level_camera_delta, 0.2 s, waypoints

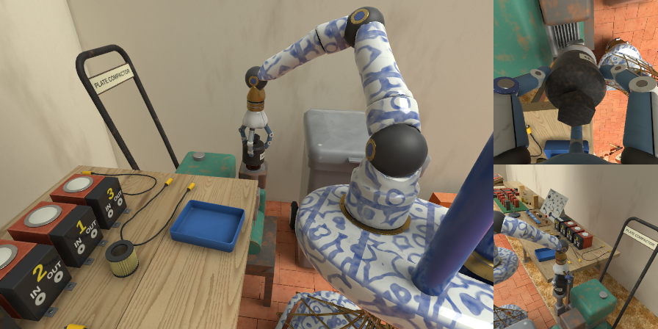R 31 470 854, -1 100 0, 71 1 -70, 77, tips 0 -47 146, 41 22 146, -40 25 146. Base. Camera 536, 1 54 84, 100 -1 0

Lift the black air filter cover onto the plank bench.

R495431484499501500486t500513498i484492497m516487496 B500501500
